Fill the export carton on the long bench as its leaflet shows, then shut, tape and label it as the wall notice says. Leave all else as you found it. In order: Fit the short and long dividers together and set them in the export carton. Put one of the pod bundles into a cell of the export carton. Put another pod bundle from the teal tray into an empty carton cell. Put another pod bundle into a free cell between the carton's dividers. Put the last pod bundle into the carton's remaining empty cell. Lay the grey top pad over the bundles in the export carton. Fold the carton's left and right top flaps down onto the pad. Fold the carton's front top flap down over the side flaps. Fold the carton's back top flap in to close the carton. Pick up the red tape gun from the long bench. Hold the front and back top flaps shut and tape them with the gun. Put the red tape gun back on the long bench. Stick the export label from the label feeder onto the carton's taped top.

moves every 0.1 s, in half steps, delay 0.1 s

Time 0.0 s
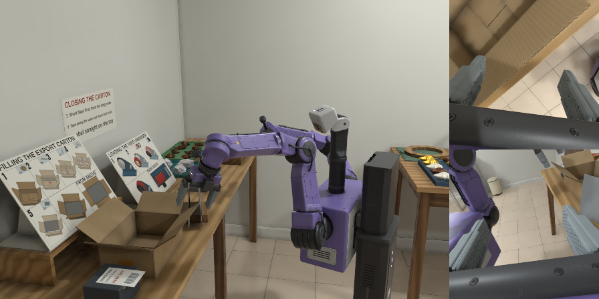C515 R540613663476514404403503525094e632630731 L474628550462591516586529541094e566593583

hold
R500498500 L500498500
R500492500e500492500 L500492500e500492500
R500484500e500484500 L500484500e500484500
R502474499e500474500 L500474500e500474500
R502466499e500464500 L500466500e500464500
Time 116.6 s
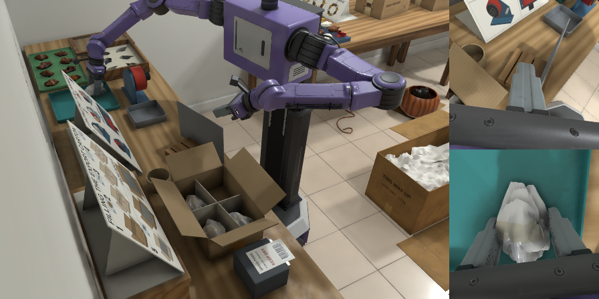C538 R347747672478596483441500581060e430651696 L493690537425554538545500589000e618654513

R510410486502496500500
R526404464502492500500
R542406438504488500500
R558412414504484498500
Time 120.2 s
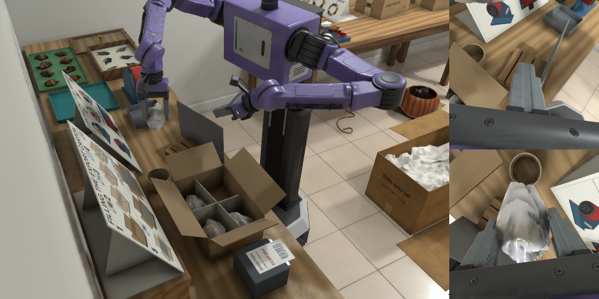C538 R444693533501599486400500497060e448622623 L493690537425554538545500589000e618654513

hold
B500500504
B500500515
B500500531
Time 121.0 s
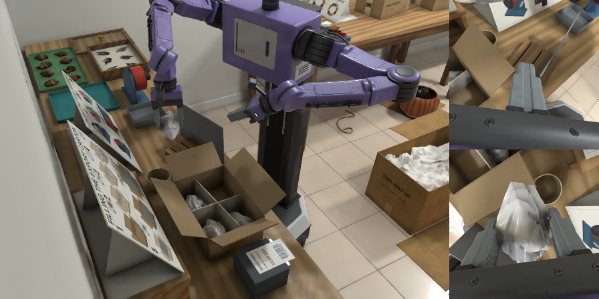C538 R466693513503599487403500477060e451622605 L513690527419554522526500596000e637654527

B500500574
B500500570
B500500563
B500500551
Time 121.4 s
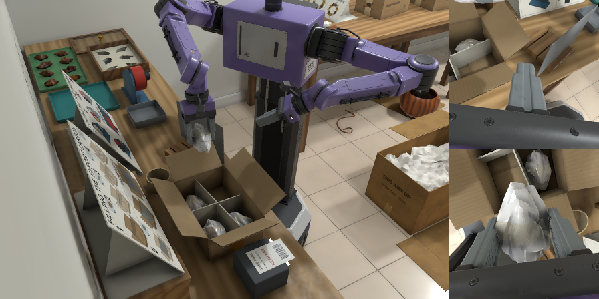C538 R487693501506599487408500461060e458622586 L531690522416554508509500600000e656654546

B500500536
B500500519
R494500502
L494500500
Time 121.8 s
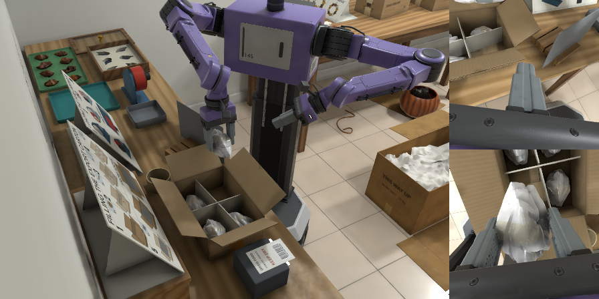C538 R497693497506599488411500454060e461622580 L539690521416554502502500600000e662654554

hold
L498500500
hold
hold
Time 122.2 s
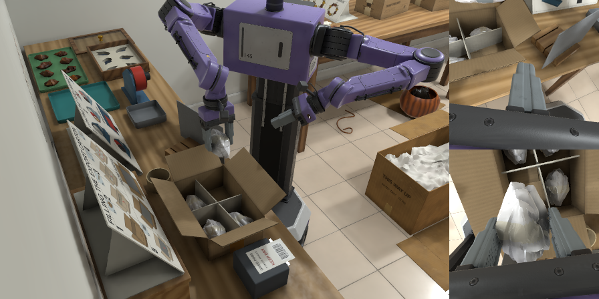C538 R496693497506599488411500455060e461622580 L539690521416554502502500600000e661654553

hold
hold
R500518500
R502540500
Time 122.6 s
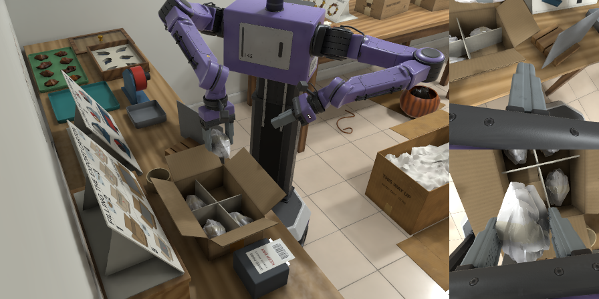C538 R496693497507599488411500455060e461622580 L538690521416554502502500600000e661654553

R502572500
R502594498
R502606498500498500500
R502606498
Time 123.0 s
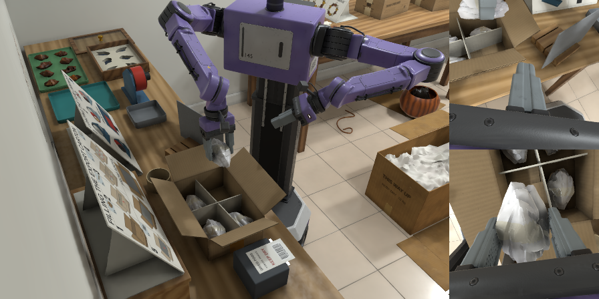C538 R496706497506599488411500454060e461628577 L539690521416554502502500600000e662654553

R502602500
R502596500
R502584502
R502568502
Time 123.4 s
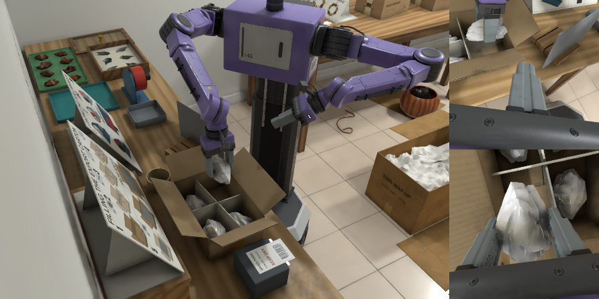C538 R497724497507599488411500454060e461637575 L539690521416554502502500600000e662654553

R500544500
hold
hold
hold
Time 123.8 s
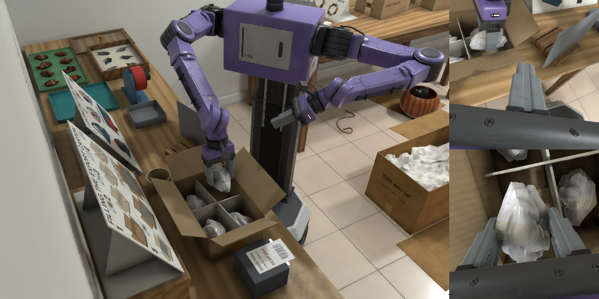C538 R497728497507599488411500454060e461641574 L539690521416554502502500600000e662654553

hold
R500502502
R498506500
R498512500
R498514500
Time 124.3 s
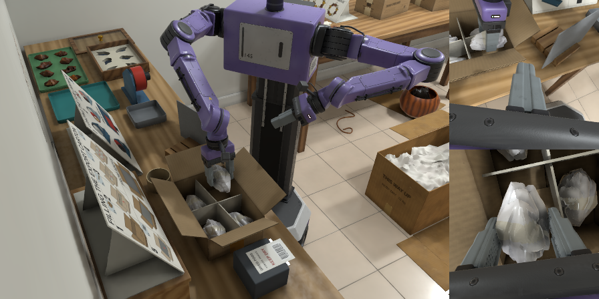C538 R497729497507599488411500454060e461641574 L539690521416554502502500600000e661654553

R498514500
R498514500
R498514500
R498516500
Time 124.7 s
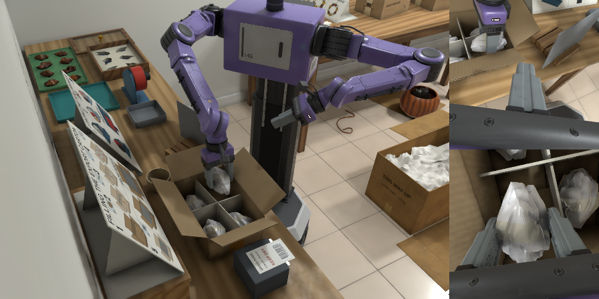C538 R496731497507599488411500454060e462643573 L539690521416554502502500600000e661654553

R500516500
R500516500
R500514500
R500514500
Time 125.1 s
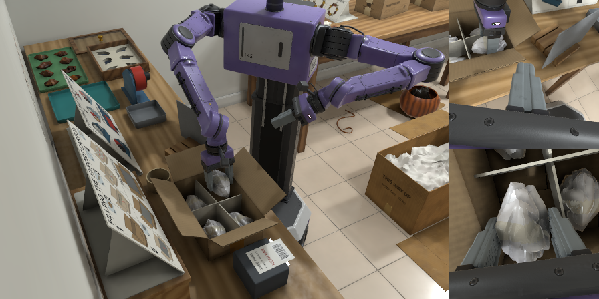C538 R496734497507599488411500454060e462644573 L539690521416554502502500600000e661654553

R500514500
R500516500
R500516500
R500516502
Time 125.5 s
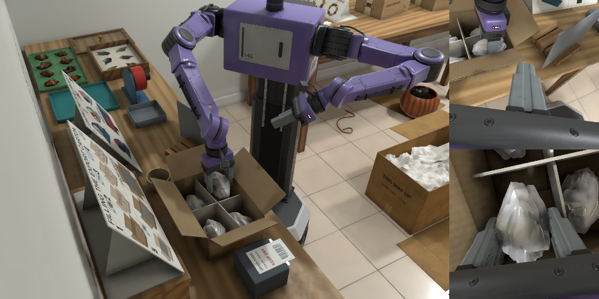C538 R496736497507599488411500454060e462646573 L539690521416554502502500600000e661654553

R500514500
R500514500
R500514500
R500516502
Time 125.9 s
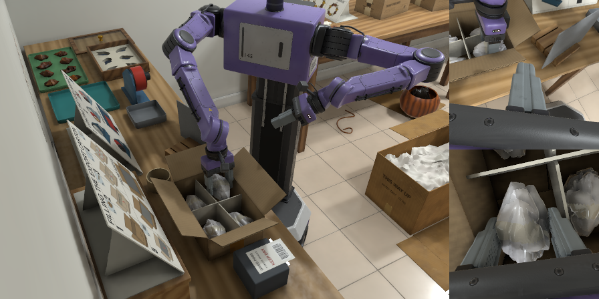C538 R496738497507599488411500454060e463647573 L539690521416554502502500600000e661654553

R500516502
R500516500
R500514500
R500514500
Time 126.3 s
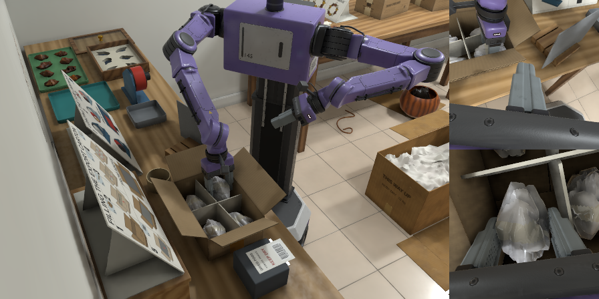C538 R496741497507599488411500454060e463649572 L539690521416554502502500600000e661654553

R500514500
R500516500
R500516500
R500516500
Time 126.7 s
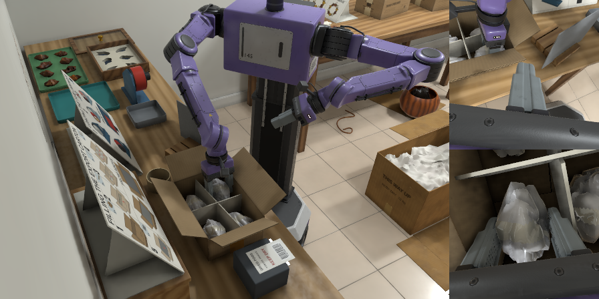C538 R496744497507599488411500454060e464651572 L539690521416554502502500600000e661654553

R500514500
R500514502
R500514500500500500506
R498510500
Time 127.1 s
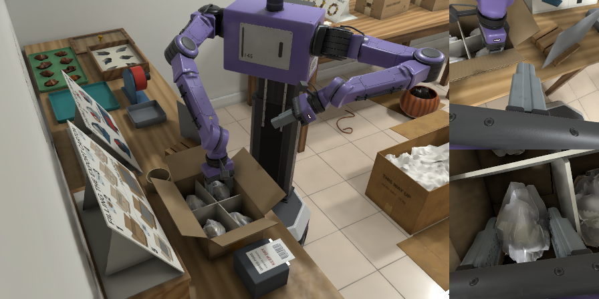C538 R496746497507599488411500454064e464653572 L539690521416554502502500600000e661654553

hold
hold
R498500500
hold
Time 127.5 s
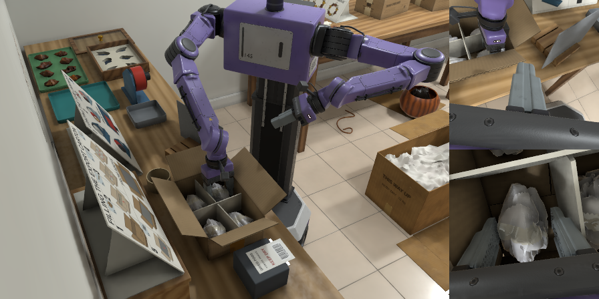C538 R496747496507599488411500454066e464653572 L539690521416554502502500600000e661654553

hold
hold
R500476500e498476500 Le500500498
R500452500
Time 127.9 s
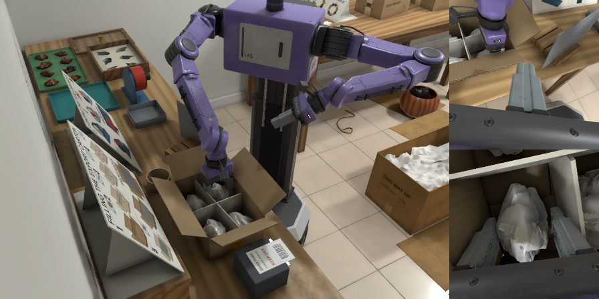C538 R496745496507599488411500454066e464653572 L538690521416554502502500600000e662654553

R500426500
R498416500
R482428492
R466450484500500500500
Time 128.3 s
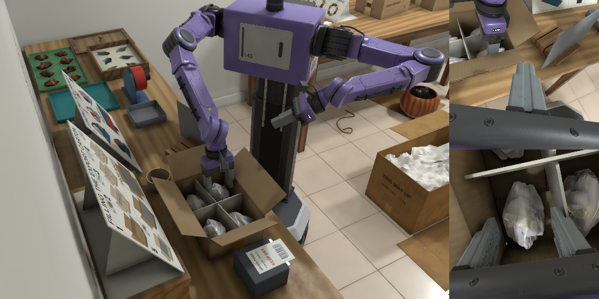C538 R496734496506599488411500454066e462644573 L539690521416554502503500600000e661654553

R456484478
R460508480
R478526488
R498528500
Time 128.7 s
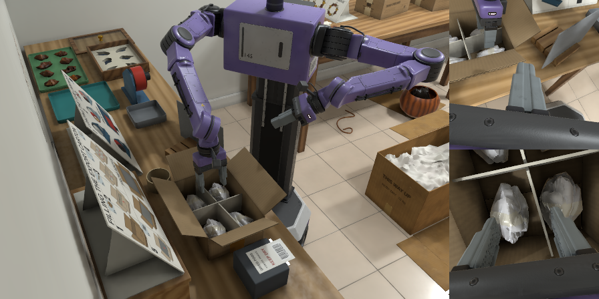C538 R489733493507599488411500454066e461646573 L538690521416554502502500600000e662654553

R516520508
R526510514
R530504516
R530498516
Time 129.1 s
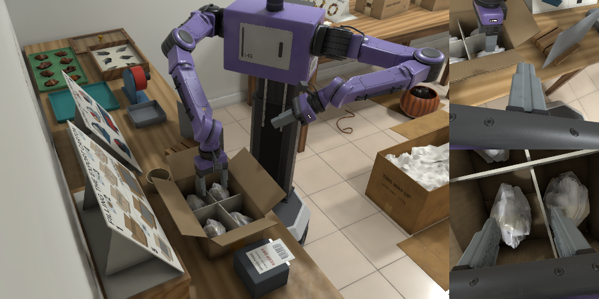C538 R492736495507599488411500454066e462647573 L539690521416554502502500600000e662654553

R520482510
R506460504
R496438502
R490424508500500500497
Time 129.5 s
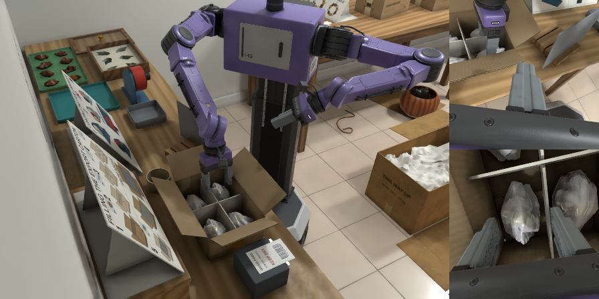C538 R495731496506599487411500454066e461643574 L539690521416554502502500600000e661654553

R480418522496498496500
R466420540492498494497
R448426564484496488497e402424578
R432432584480494484497e380432606 L496500504500500498510
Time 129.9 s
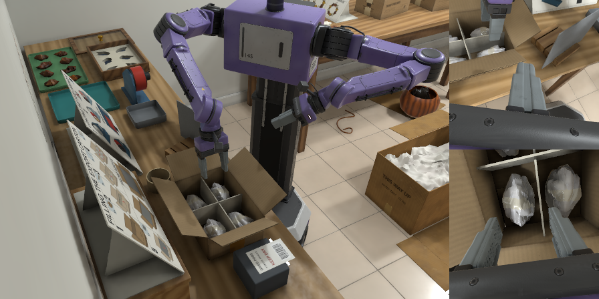C538 R490718501509598484412500453060e452633580 L539690521416554502503500600000e662654553

R420442600476492480497 L482500514496504494506
R414452610474492480497 L462500528494510488506
R412464612472492480497 L434502546490520480500
R410470614472492480497 L412502562486526472506
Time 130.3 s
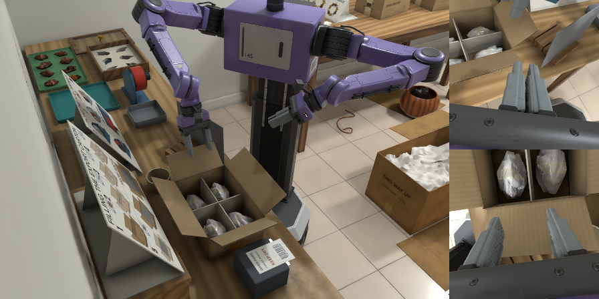C538 R477710517520593470414502449054e431626602 L534690525419559504507502600007e658650548

R410472614472492480497 L394504574484532466500
R410470614472492478497 L386502580484534464506
R410468614472492480497 L384502584484538464500
R410466614472492480497 L384502586486538464503
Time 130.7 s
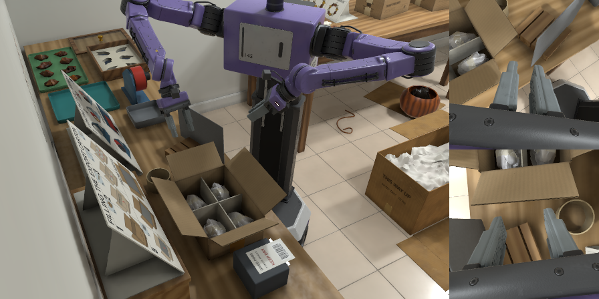C538 R462705535532585457417503445048e417633634 L517690536434574513526507596019e636634529

R412462612472492480497 L384502586486540466500
R414460612470494480497 L384502588490542466504
R414460610470494482497 L386500586490542466500
R414460610470494482497 L388500586492542468500
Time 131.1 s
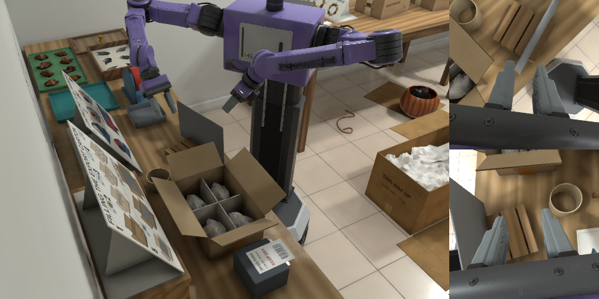C538 R448698553542572445419502442042e418654666 L498691550453586520549506587026e603623523

R416460608472492482497 L396498580494540470500
R420460602474492484497 L406500574496536474500
R432466588478494486497 L420498562498532478500
R446472570482496488497 L436500550500526484500
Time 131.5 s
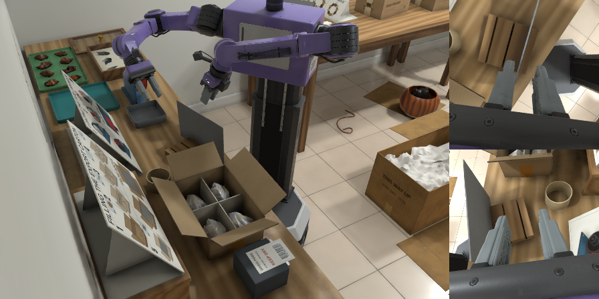C538 R435692569550559437421500439036e431672683 L482691562473593525566499575026e576621527

R466484544490498492497 L460498530500516490500
R482492524494498496497
R494498508498500500497 L496500504
R500500502500500500497
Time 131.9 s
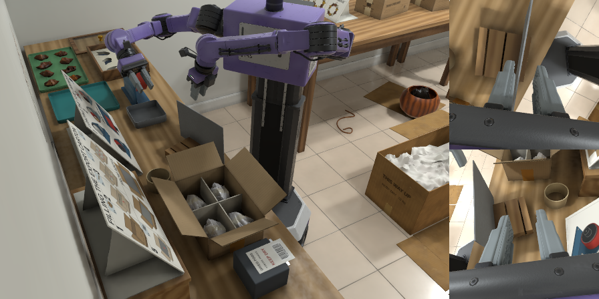C538 R431690574552554434422500438030e435675687 L476690566479594527571495570026e568622530

R500500500500500500497
R500500500500500500497
R498500500500500500497
R500500500500500500497
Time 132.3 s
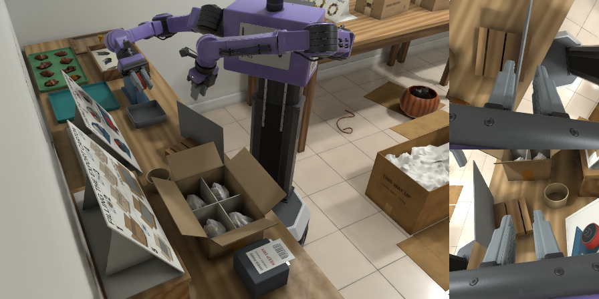C538 R431690574552554434422500438024e435675687 L477691566479594527571496570026e568622530

R500500500500500500497
R502500500500500500497
R500500500500500500497
R500500500500500500497
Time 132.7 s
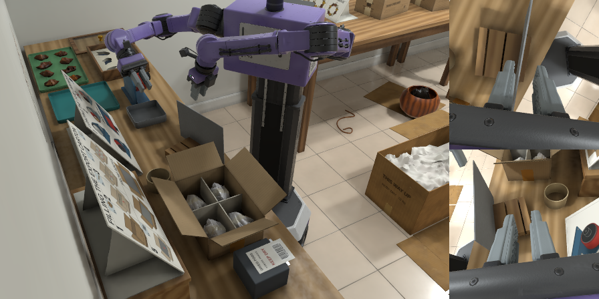C538 R431690574552554434422500438018e435675687 L477691566479594527571496570026e568622530

R500500500500500500497
R500500500500500500497
R502500500500500500497
R502500500500500500497
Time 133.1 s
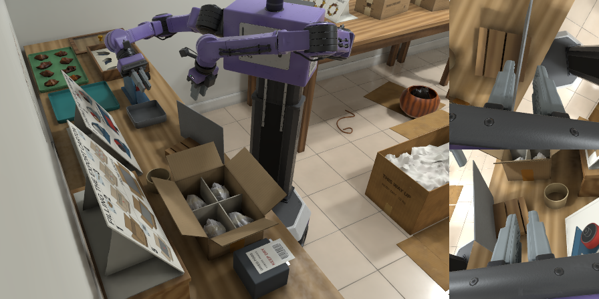C538 R431690574552554434422500438011e435675687 L477691565479594527571496570026e568622530

R500500500500500500497
hold
R500500500500500500497
hold
